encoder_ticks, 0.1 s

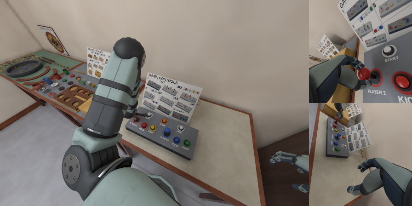R joints 146 78 63 126 67 -24 -81, 392 -258 1133, 0 0 -100, 65 76 0, 53, tips 13 6 105, 20 72 105, 5 72 105, -8 34 55. L joints 130 10 -22 136 6 40 29, 363 391 919, 0 -1 -100, -70 -71 1, 37, tips 13 -14 105, 20 -64 106, 5 -64 106, -8 -34 55. Torso joints 790. Base. Head 36 49. Camera 117 45 1520, 53 39 -76, 59 -81 0
3709,2937,2764,3485,2807,1773,1131,53,13,6,105,20,72,105,5,72,105,-8,34,55,3523,2167,1796,3593,2115,2498,2376,37,13,-14,105,20,-64,106,5,-64,106,-8,-34,55,790,0,0,2048,2459,2607

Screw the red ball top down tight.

3710,2938,2765,3486,2807,1773,1132,53,13,6,105,20,72,105,5,72,105,-8,34,55,3488,2068,1856,3569,2258,2370,2722,37,12,-14,105,20,-64,106,5,-65,105,-8,-34,55,790,0,0,2048,2458,2607
